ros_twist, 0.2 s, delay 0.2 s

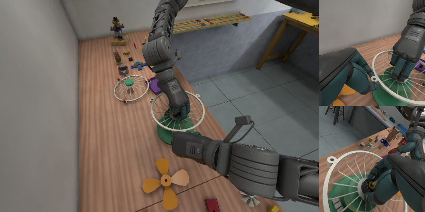R 396 -1 128, 0 -1 -100, -21 98 -1, 32, tips 14 23 124, 24 70 125, 6 69 125, -10 40 59. L 422 103 146, -27 -58 -77, -91 42 0, 4, tips 15 -34 124, 15 -62 125, 7 -45 63, -10 -43 56. Base. Camera 568 296 560, -21 -61 -76, -94 34 -1

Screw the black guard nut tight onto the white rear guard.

right_twist: {linear: {x: -0.001, y: -0.002, z: 0.000}, angular: {x: -0.01, y: -0.01, z: -1.62}}
right_gripper: {position: 0.017}
right_thumb: {thumb_x: 0.000, thumb_y: 0.000, thumb_z: 0.000}
right_index: {index_x: 0.000, index_y: 0.000, index_z: 0.000}
right_middle: {middle_x: 0.000, middle_y: 0.000, middle_z: 0.000}
right_ring: {ring_x: 0.000, ring_y: 0.000, ring_z: 0.000}
left_twist: {linear: {x: 0.000, y: 0.000, z: 0.000}, angular: {x: 0.00, y: 0.00, z: 0.00}}
left_gripper: {position: 0.000}
left_thumb: {thumb_x: 0.000, thumb_y: 0.000, thumb_z: 0.000}
left_index: {index_x: 0.000, index_y: 0.000, index_z: 0.000}
left_middle: {middle_x: 0.000, middle_y: 0.000, middle_z: 0.000}
left_ring: {ring_x: 0.000, ring_y: 0.000, ring_z: 0.000}
cmd_vel: {linear: {x: 0.000, y: 0.000}, angular: {z: 0.00}}
